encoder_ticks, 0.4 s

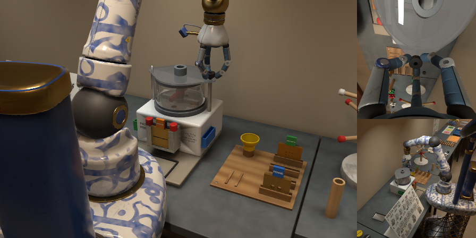R joints 17 21 -6 97 3 64 11, 478 -163 263, -2 3 -100, 81 -58 -3, 23, tips 0 -21 146, 18 8 146, -16 9 146. Torso joints 572. Base. Camera -509 -299 654, 85 21 -48, 23 -97 -2
2241,2286,1979,3155,2087,2773,2178,23,0,-21,146,18,8,146,-16,9,146,572,0,0,2048

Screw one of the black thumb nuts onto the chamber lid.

2158,2282,1865,3172,2144,2757,2764,8,0,-6,140,7,-1,141,-10,0,142,572,0,0,2048
